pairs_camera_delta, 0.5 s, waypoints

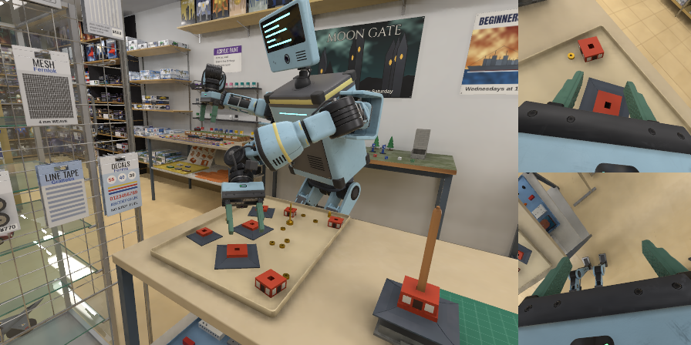R -239 -247 1218, -17 98 14, -58 -21 78, 110. L -32 136 649, 13 81 -57, -98 2 -18, 64. Base. Camera 386, 3 -97 -25

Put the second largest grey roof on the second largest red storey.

R: position x=+0 y=+0 z=+0 | L: position x=-24 y=+16 z=+20 rotation rx=-0.1 ry=+4.5 rz=+1.1 | base forward=+0 left=+0 turn_left=+0.0
